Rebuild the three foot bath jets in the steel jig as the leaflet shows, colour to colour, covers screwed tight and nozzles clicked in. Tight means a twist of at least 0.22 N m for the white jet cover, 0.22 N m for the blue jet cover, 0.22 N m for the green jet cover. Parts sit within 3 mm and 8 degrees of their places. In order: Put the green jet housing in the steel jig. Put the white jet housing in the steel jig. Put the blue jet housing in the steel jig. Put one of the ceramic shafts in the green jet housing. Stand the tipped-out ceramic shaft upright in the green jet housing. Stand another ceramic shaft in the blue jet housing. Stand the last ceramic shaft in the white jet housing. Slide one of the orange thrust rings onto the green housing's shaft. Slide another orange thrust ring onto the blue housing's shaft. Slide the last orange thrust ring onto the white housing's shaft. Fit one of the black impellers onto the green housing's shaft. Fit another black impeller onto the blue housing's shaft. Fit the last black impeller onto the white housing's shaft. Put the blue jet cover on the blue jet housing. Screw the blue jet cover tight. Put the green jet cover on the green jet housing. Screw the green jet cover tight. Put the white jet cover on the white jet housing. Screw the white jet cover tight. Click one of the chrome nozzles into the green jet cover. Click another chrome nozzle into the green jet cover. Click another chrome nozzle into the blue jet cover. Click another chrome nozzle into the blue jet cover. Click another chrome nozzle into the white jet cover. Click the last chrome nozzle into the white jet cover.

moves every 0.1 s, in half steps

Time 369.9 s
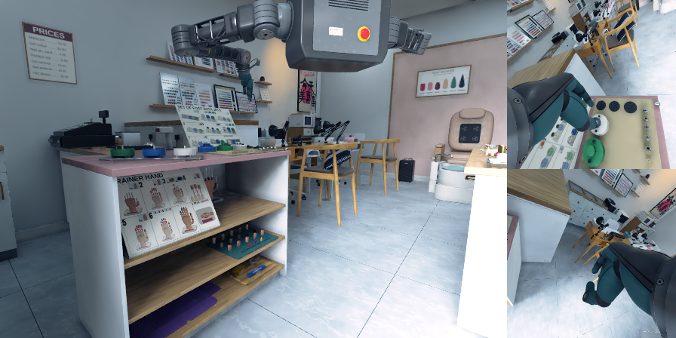C508 R618413655500600500475500597011t517529607i517565608m507544574r490540566e692396579 L494455619507600501490502401016t515475624i516432625m506456574r490460566e432412522

hold
hold
hold
hold
L502510507
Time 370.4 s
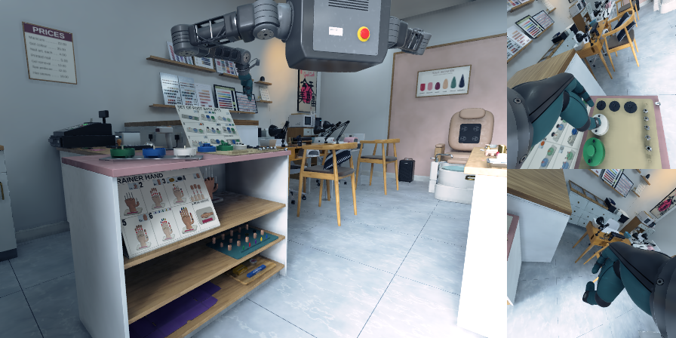C508 R617413655500600500475500597011t517529607i517565608m507544574r490540566e692396579 L494455619508600501490502401016t515475624i516432625m506456574r490460566e432412522

L504522514
L508536521499502502500
L510546528
L512558537499502502500
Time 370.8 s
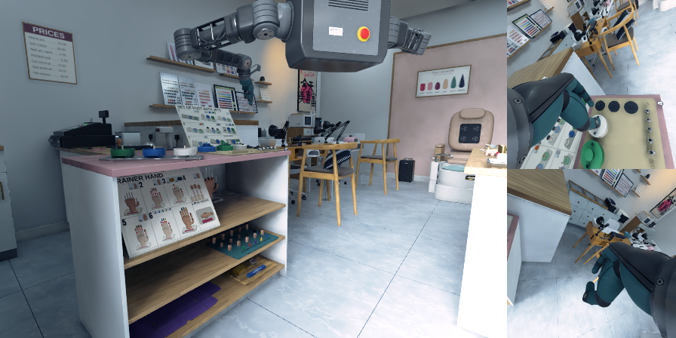C508 R617413655500600500475500597011t517529607i517565608m507544574r490540566e692396579 L496462623507600501489502401016t515475624i516432625m506456574r490460566e434415526

L514568544501504502500
L517576549501504504500
L518582551501504504500
L519582554501504504500e536528548
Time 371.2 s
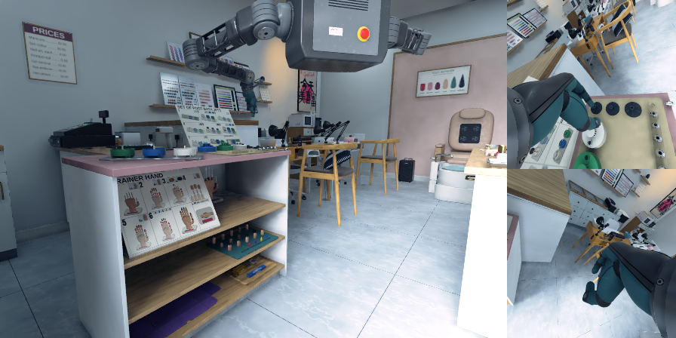C508 R617413655500600500475500597011t517529607i517565608m507544574r490540566e692396579 L499478634504600500486501401016t515475624i516432625m506456574r490460566e440422536

L517582553501504504500
L516580551501504504500
L517580547501504504500
L515574542
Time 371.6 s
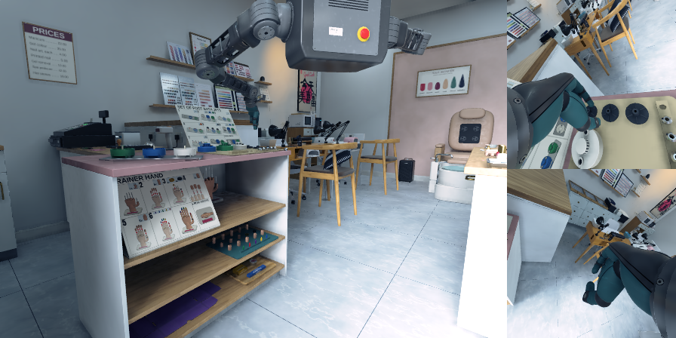C508 R617413655500600500475500597011t517529607i517565608m507544574r490540566e692396579 L503496645501600500483500401016t515475624i516432625m506456574r490460566e450429546

L512570535499502502500
L507562525
L505554518
L503544511502500501500
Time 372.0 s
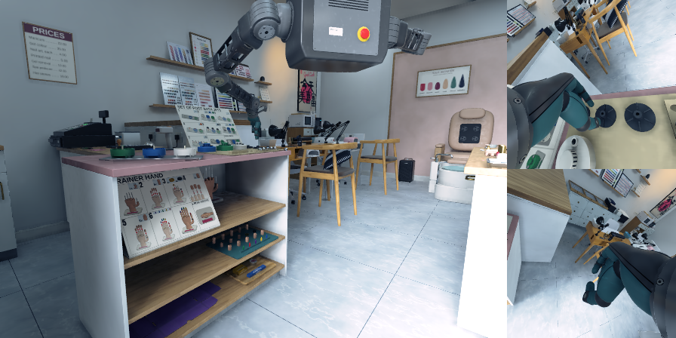C508 R617413655500600500475500597011t517529607i517565608m507544574r490540566e692396579 L505509651500600499482499402016t515475624i516432625m506456574r490460566e458435551

L501536504e513510506
L500526500
L500516500
L500508500
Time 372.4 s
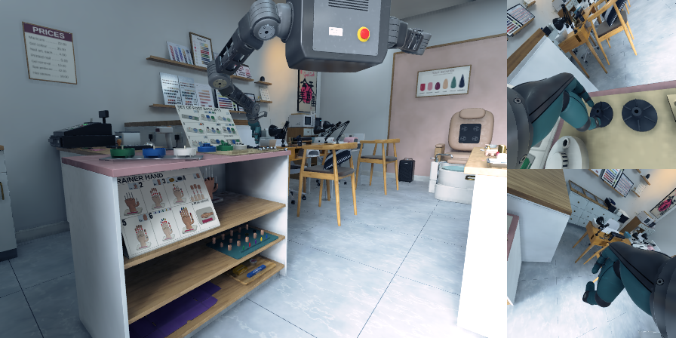C508 R617413655500600500475500597011t517529607i517565608m507544574r490540566e692396579 L505516652500600500482500402016t515475624i516432625m506456574r490460566e461437552

hold
hold
L500500500
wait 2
L503506505
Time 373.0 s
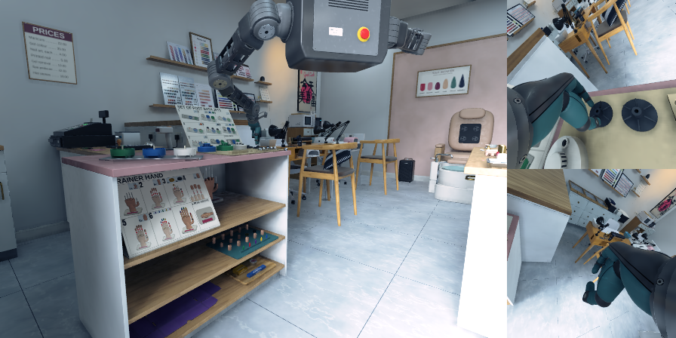C508 R617413655500600500475500597011t517529607i517565608m507544574r490540566e692396579 L505516652500600500482500402016t515475624i516432625m506456574r490460566e461438552

L506510508
L507516506
L503520503
L500518500
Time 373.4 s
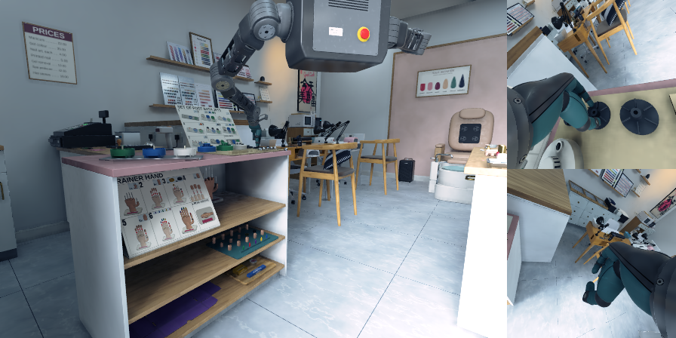C508 R617413655500600500475500597011t517529607i517565608m507544574r490540566e692396579 L506520653500600500482500402016t515475624i516432625m506456574r490460566e463439554

L500510500
L500504500
hold
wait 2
Lt500495500i500505500
